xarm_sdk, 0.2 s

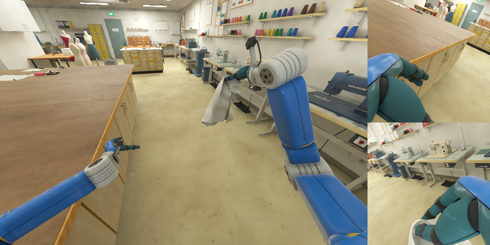R 648 -184 1253, 65 59 -48, 67 -74 0, 0, tips 17 41 124, 17 55 125, 6 45 63. L 561 272 969, 78 -38 -50, -44 -90 0, 96, tips 15 12 123, 21 -106 124, 4 -106 125. Base. Head 0 36. Camera 139 1 1403, 81 0 -59, 0 -100 0
right.set_servo_cartesian([647.9, -184.2, 1253.0, -179.7, -61.2, 41.8])
right.set_gripper_position(0)
right.move_thumb(16.8, 40.7, 123.5)
right.move_index(17.2, 55.5, 125.5)
right.move_middle(6.3, 44.8, 62.8)
left.set_servo_cartesian([560.9, 272.4, 969.3, 179.8, -60.0, -25.7])
left.set_gripper_position(850)
left.move_thumb(15.1, 12.0, 123.1)
left.move_index(21.2, -105.6, 124.2)
left.move_middle(4.1, -106.2, 125.3)
base.move(0.0, 0.0, 0.0)
head.move(0.1, 36.1)

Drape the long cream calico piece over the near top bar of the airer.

right.set_servo_cartesian([649.2, -184.1, 1252.4, -179.6, -61.1, 41.7])
right.move_thumb(16.5, 52.8, 119.1)
right.move_index(19.1, 40.5, 119.4)
right.move_middle(6.2, 44.8, 62.8)
left.set_servo_cartesian([561.8, 272.4, 968.6, 179.8, -59.9, -25.6])
base.move(27.3, 0.6, 0.2)
